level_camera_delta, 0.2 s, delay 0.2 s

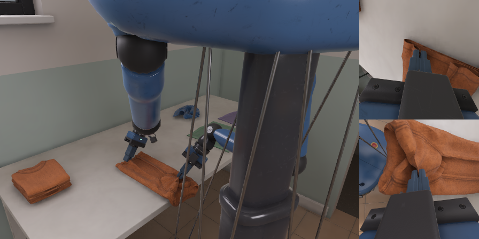R 18 645 902, -58 78 -22, -78 -45 43, 3. L -228 655 1036, -39 82 -42, 56 57 60, 3. Base. Camera 1484, 1 40 92, 100 -2 0

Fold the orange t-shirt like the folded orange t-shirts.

R504500499500500500497 L500500500500500500502 B500500500
